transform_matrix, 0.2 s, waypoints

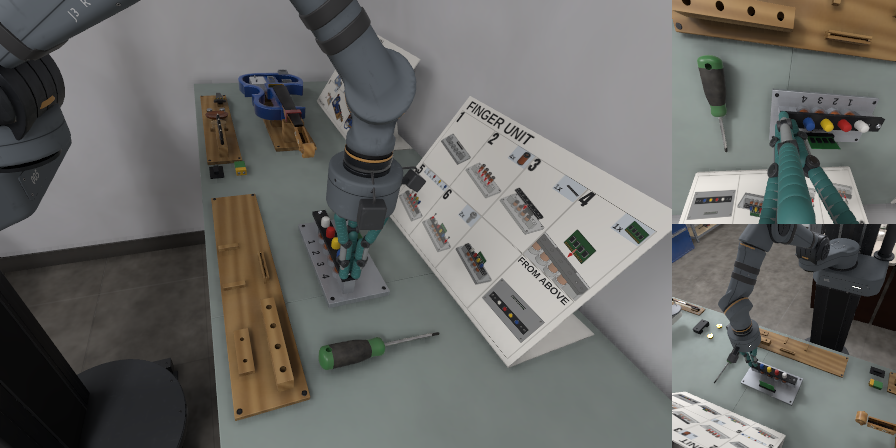R 588 -166 64, 0 1 -100, -76 65 1, 7. Base. Camera 405 -547 493, 29 73 -62, 95 -30 8
matrix: -0.651 -0.759 -0.004 0.588 -0.759 0.651 0.007 -0.166 -0.002 0.008 -1.000 0.064; gripper: 0.007
base: 0.000 0.000 0.000

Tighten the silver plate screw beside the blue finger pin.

matrix: -0.932 -0.363 -0.005 0.588 -0.363 0.932 -0.001 -0.166 0.005 0.001 -1.000 0.063; gripper: 0.000
